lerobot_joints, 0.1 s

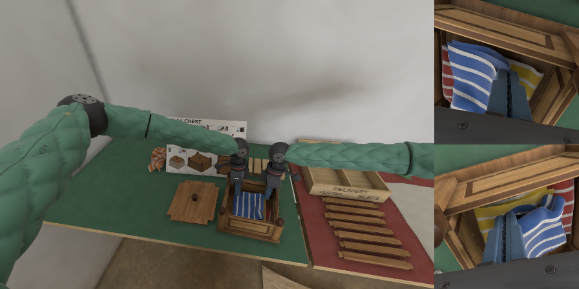R joints 79 62 -101 118 88 -72 -15, 609 -287 88, -16 15 -98, -92 33 20, 2. L joints 91 8 -115 94 104 -66 -29, 648 -170 86, -23 -1 -97, 92 -33 -21, 2. Torso joints 755. Camera 151 -17 729, 79 -10 -60, -13 -99 0
{"right_j1.pos": 78.7, "right_j2.pos": 61.8, "right_j3.pos": -100.7, "right_j4.pos": 117.6, "right_j5.pos": 87.6, "right_j6.pos": -72.3, "right_j7.pos": -15.1, "right_grip.pos": 2, "left_j1.pos": 91.4, "left_j2.pos": 8.2, "left_j3.pos": -114.6, "left_j4.pos": 93.8, "left_j5.pos": 103.5, "left_j6.pos": -66.4, "left_j7.pos": -29.4, "left_grip.pos": 2, "t1.pos": 755.2}

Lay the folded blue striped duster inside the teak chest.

{"right_j1.pos": 78.7, "right_j2.pos": 61.8, "right_j3.pos": -100.7, "right_j4.pos": 117.6, "right_j5.pos": 87.7, "right_j6.pos": -72.3, "right_j7.pos": -15.1, "right_grip.pos": 24, "left_j1.pos": 91.4, "left_j2.pos": 8.2, "left_j3.pos": -114.5, "left_j4.pos": 93.8, "left_j5.pos": 103.6, "left_j6.pos": -66.5, "left_j7.pos": -29.5, "left_grip.pos": 24, "t1.pos": 755.2}
